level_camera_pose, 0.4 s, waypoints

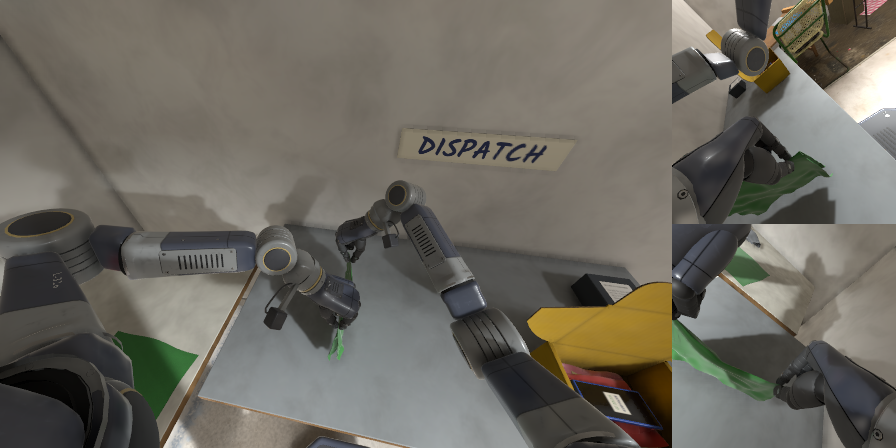R 37 518 429, 0 100 0, -99 0 16, 0, tips 15 38 125, 16 52 126, 6 45 63, -10 43 56, -22 42 51. L 7 516 243, 0 100 0, -99 0 16, 0, tips 15 -39 125, 16 -53 126, 6 -45 63, -10 -43 56, -22 -42 51. Base. Head 10 42. Camera 688, 0 67 74, 100 0 0
R509629357500600500401500516000t500500500i500500500m500500500r500500500l500500500 L502629311500600500401500516000t500500500i500500500m500500500r500500500l500500500 B500500500 E500500

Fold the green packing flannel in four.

R507629359500600500401500517000t501515495i502486495m500500501 L500628312500600500401500517001t501487495i503513496m500501500
